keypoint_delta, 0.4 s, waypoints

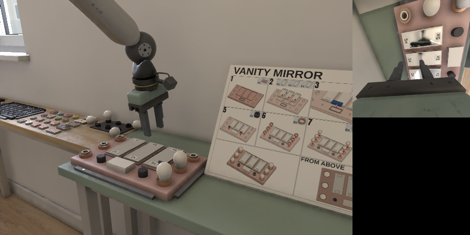R -67 246 692, 9 98 15, -59 17 -79, 44. Base. Camera 1061, 0 30 95, 100 1 0

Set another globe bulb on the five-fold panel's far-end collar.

R444500573470497524544500500 B500500500
